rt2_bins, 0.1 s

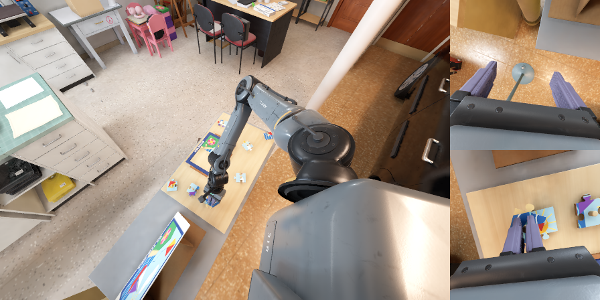R 286 -180 84, 10 35 -93, 96 -26 0, 10. L 244 422 212, 23 12 -96, -25 -95 -18, 94. Base. Head -73 61. Camera 179 -62 902, 14 -46 -88, -96 -29 0

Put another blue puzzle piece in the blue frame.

0 132 122 128 128 128 114 255 128 128 128 128 128 128 0 128 128 128 128 128
